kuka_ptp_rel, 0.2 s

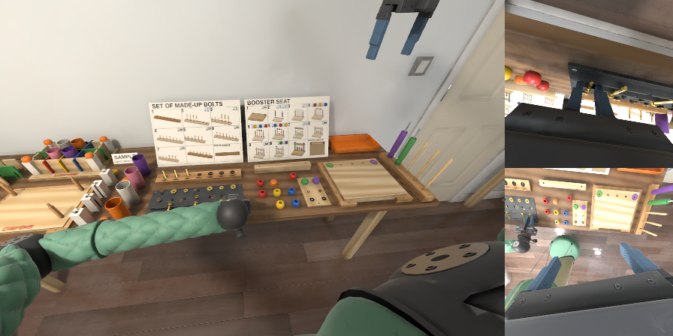R joints 20 119 0 116 124 -96 23, 490 -556 525, 0 0 -100, 0 -100 0, 110. L joints 62 18 -93 122 -165 90 84, 593 -162 21, 68 -21 -70, 30 95 0, 22. Torso joints 679. Base. Camera 137 -40 620, 69 -30 -66, -40 -92 0

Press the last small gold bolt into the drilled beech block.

; hold
